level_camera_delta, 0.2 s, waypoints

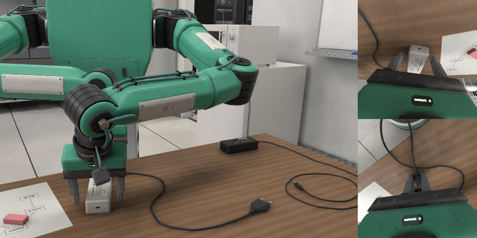R -171 338 734, 1 100 0, 99 -1 16, 19. L -156 333 603, -6 94 34, -99 0 -17, 76. Base. Camera 360, 1 27 96, 100 -2 0

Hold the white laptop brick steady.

R502506497500500500481 L500507500500500500500 B500500500
